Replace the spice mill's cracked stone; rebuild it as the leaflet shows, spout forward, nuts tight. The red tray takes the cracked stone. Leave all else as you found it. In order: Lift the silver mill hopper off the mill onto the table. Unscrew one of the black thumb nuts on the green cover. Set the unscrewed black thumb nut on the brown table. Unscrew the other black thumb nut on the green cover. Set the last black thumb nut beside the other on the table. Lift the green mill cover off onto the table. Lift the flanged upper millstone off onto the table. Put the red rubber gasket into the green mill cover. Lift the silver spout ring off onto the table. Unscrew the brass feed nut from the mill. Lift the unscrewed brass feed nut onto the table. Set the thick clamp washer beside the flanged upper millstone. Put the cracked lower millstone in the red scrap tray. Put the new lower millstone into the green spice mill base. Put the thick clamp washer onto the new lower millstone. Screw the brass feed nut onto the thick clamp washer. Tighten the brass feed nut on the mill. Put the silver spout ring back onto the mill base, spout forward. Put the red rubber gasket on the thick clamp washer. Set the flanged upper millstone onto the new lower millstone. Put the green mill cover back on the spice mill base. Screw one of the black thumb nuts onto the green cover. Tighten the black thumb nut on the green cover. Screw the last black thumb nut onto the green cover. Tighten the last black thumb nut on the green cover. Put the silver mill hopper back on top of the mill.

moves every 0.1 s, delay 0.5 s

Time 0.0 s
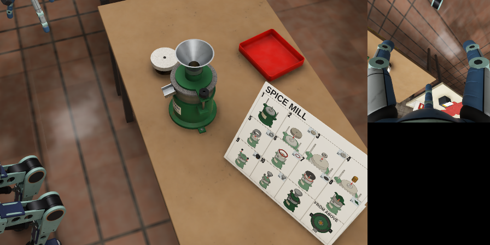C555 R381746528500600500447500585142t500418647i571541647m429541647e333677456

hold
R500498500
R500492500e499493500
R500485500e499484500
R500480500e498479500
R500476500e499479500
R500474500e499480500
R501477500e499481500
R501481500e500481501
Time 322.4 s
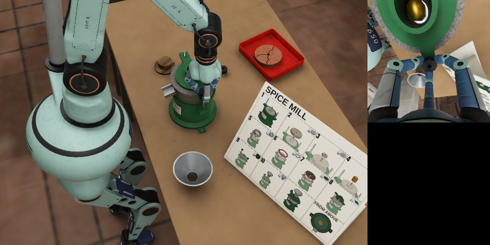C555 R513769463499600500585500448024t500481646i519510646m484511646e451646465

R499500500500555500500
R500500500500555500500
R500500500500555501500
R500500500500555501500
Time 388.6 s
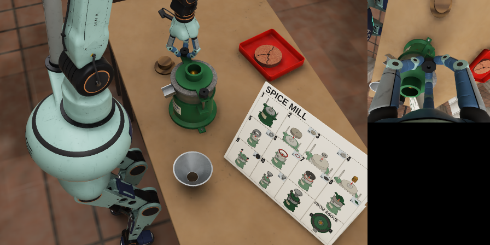C555 R499770508500600500594500535024t500480645i517510645m483510645e450646471

Rt500499500i501501500m499500500
Rt500497500i502502500m498501500
Rt500496500i504503500m496502500
Rt500493500i506504500m494503500
Rt500495501m494503501
Rm497502501
Rt500499501
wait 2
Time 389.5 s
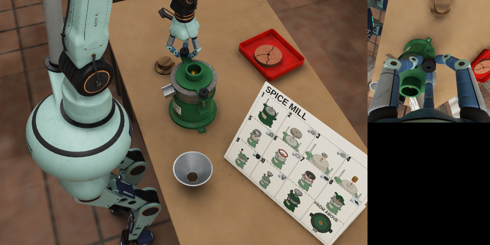C555 R499770508500600500594500534030t500477645i520512646m480512646e450646471

R500489499t500498500i502501501m498501500
R501478498
R501473495500499500500t500498500
R503474490500497500500
R508479476500492500500
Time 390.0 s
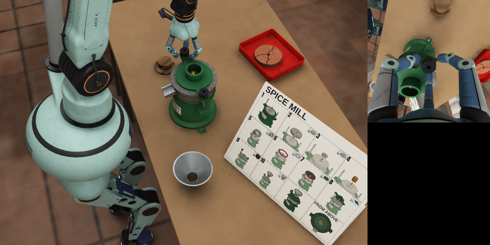C555 R499770508500600500594500534042t500471647i525515646m475515647e450646471

R514485460499487500500
R516492452499484500500
R517496448499483500500
R517501448499483500500
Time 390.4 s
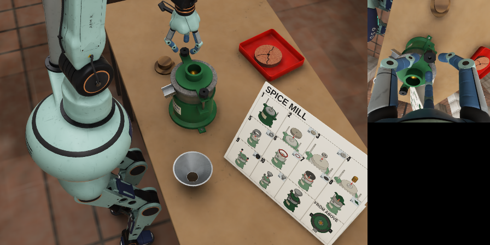C555 R500761506500600500594499535046t500469647i527516647m473516647e445645467

R517505449499483500500
R516510453498485500500
R513515460498487500500
R507522477499492500500
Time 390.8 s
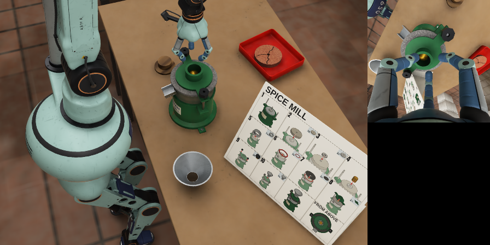C555 R505755488500600501584499554046t500469647i527516647m473516647e438644463

R503526491499497499500
R501524498
R500518500
R500510500
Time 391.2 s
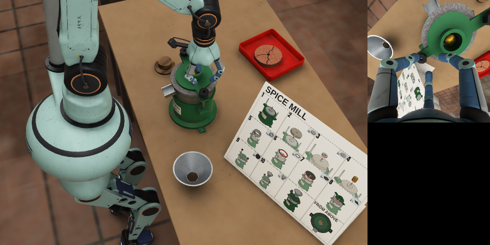C555 R512758467499600501570500572046t500469647i527516647m473516647e441644465

hold
hold
hold
Rt500512500i489493500m510494500
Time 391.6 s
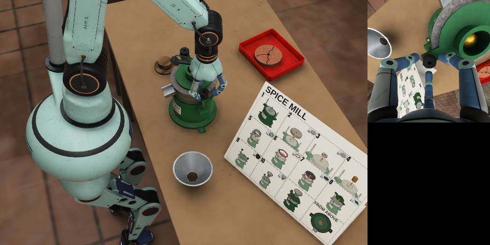C555 R513768463500600500566500575046t500469647i527516647m473516647e449646465

hold
Rt500506500i495497499m505497500
Rt500506497i490494495m509494496
Rt500516491i478487486m520488487
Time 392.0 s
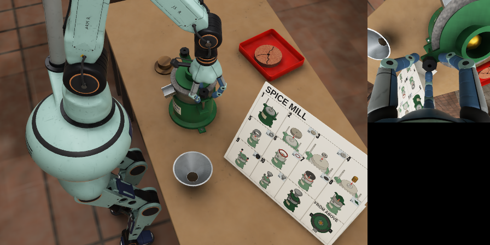C555 R513769463500600500566500575046t500469647i527516647m473516647e451646465

Rt500519490i475485484m523487485
R500499499500504500500m521488487
R500499500500513500500
R500499500500519500500t500519490i472485482m523486485
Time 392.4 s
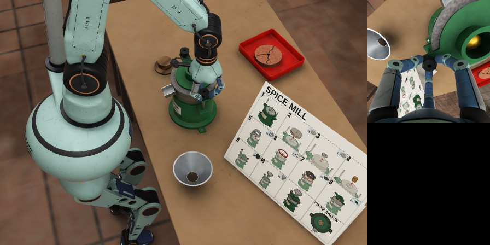C555 R513769463500600500566500575029t500478647i520512647m481511647e451646465

R500499499500520500500t500522488i469485479m526484482
R500499500500520500500t500524486i465485476m527481479
R499499500500521500500i463487476m526479479
R499499500500517500500m524478479
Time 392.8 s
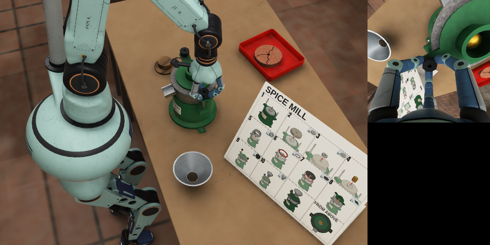C555 R513770463500600500570500572024t500480645i519510646m484510645e451646465

R500498500500512500500i462489476m524477479
R500498500500508500500
R500499500500507500500i462490476m524476479
R500499500500507500500
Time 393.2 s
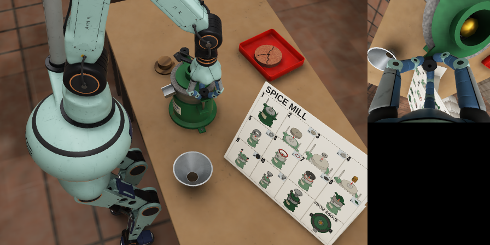C555 R513770463500600500588500548024t500481645i521506646m487513645e451646465

R500498500500507500500i461491476m523476479
R500498500500507500500
R500499500500508500500t501523487i461492476m523475479
R500500500500499500500
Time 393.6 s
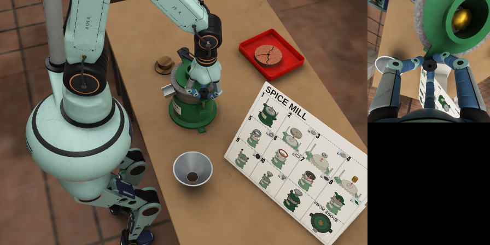C555 R513770463500600500595500532023t500481645i521506646m486513645e451646465

R500500500500496500500
hold
Ri462492475m525475478
hold
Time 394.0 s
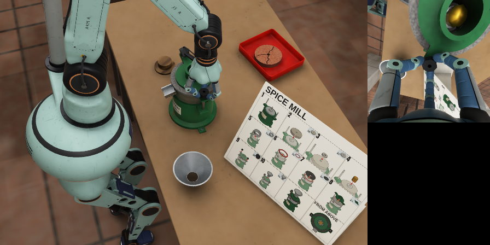C555 R513770463500600500597500522023t500481645i521507646m486512645e451646465

Rt501520489i466493480m522478482
Rt500509496i485495494m510491494
Rt500499500i501500500m500501500
Rt500497500i502501500m498501500
Rt500496500i503503500m496502500
Rt500494501i503505500m493502501
Rt500494501i503506500m493502501
Ri502504500m495501501
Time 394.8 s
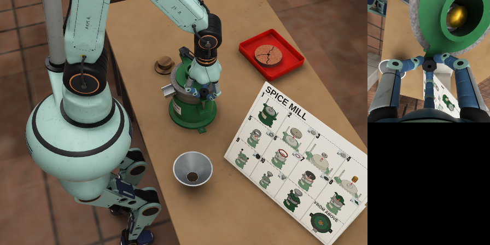C555 R513770463500600500597500525025t500480645i520508646m484512645e451646465

hold
hold
R500490500t500495500i503502500m495502500
R500480499t500484500i513508500m485508500
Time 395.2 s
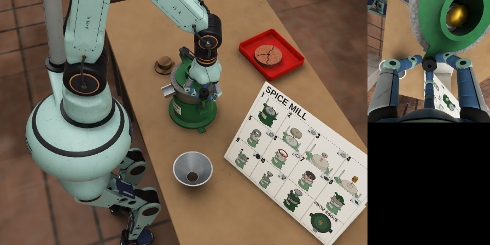C555 R513770463500600500597500524035t500475646i524512646m479514646e451646465

R499475498500499500500t500473500i523514500m476513500
R499476494500496500500t500466500i530518500m470517500
R498483485500490500500t500463500i533519500m467519500
R497491475500484500500t500476500i525514499m475514499
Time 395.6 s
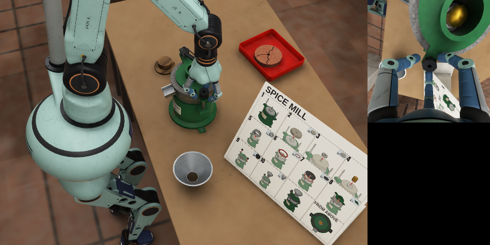C555 R513769463500600500597500524041t500472646i526514646m476515646e451646465

R495498471500482500500t500489500m486508499
R495503471499482500500t500495499
R495506471499482500500
R495508471499481500500
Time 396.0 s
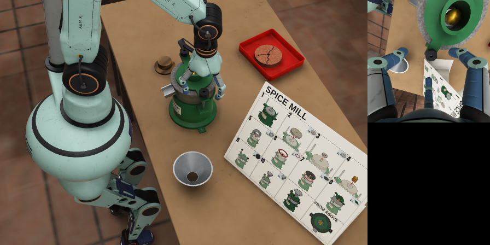C555 R513759461500600500596500529104t500439647i552530647m449530647e444645465

R495510470499481500500t500499500
R494512471499482500500
R495514471499482500500
R495516471499481500500
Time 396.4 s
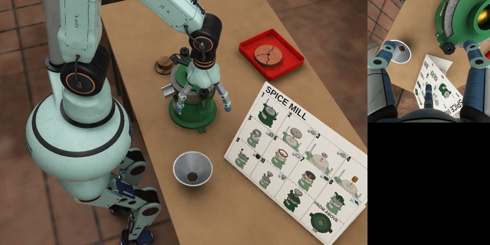C555 R510759449500600501584500554142t500420647i571541646m429541647e442644465

R495519471499481500500
R495522471499482500500
R494527471499482500500
R494532471499482500500
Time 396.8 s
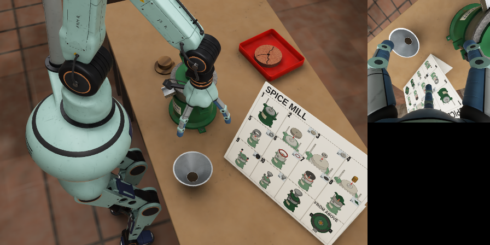C555 R508763436500600501566499575142t500418646i571541646m429541647e446645463

R496537476499485500500
R497539483499489500500
R498531491499493500500
R499520496
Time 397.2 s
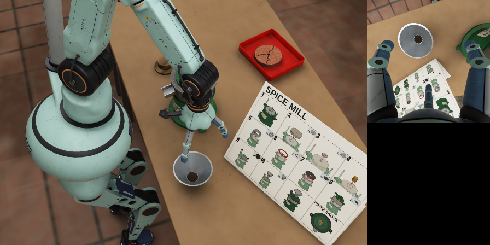C555 R505772423500600501542499591142t500418646i571541646m429541647e454647458

R499510500
hold
hold
hold
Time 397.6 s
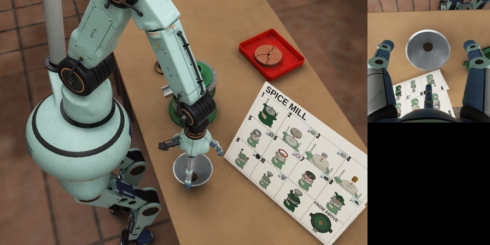C555 R504788413500600501523499597142t500418646i571541646m429541647e467652447

hold
R500508500
R500516500
R500522500
